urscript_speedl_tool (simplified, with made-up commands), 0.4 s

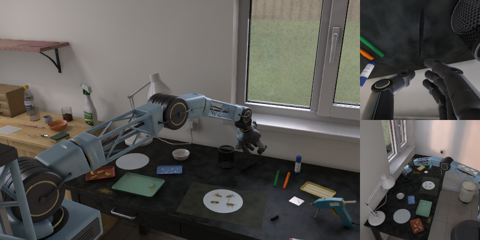R 357 774 1495, 38 84 39, -68 -3 74, 23, tips 0 -24 176, 30 19 183, 0 22 178, -30 19 183. Camera 865, -1 37 93, 100 3 0

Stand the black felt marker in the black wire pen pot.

speedl(in_tool([0.019, 0.000, 0.025, -0.05, 0.00, -0.05]), a=5)
rq_move(215)
set_thumb([0.000, 0.000, 0.000])
set_index([0.000, -0.018, -0.006])
set_middle([0.000, 0.000, 0.000])
set_ring([0.000, -0.018, -0.006])
